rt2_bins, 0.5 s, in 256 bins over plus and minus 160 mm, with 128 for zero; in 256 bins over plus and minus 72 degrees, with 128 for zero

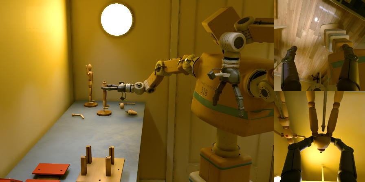R 371 -822 186, 90 -44 2, 44 90 2, 35, tips 0 -19 145, 0 32 145. L 229 264 336, 0 0 -100, 0 -100 0, 126, tips 0 75 146, 0 -74 147. Base. Camera 937 1134 660, -37 -90 -24, -93 38 1

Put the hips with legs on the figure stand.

0 132 128 128 128 127 129 215 128 128 128 128 128 128 128 128 128 128 128 128 0 128 128 128 128 128 128 128 128 128
